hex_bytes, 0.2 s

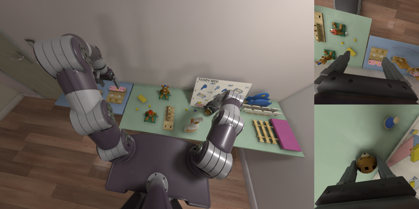R 478 880 439, 0 100 0, -46 0 89, 57. L -305 526 455, 0 100 0, -99 0 14, 94. Base. Camera 909, 0 86 51, 100 0 0

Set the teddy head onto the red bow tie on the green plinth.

8718387407FF8017737DB800800800800800800000800800800
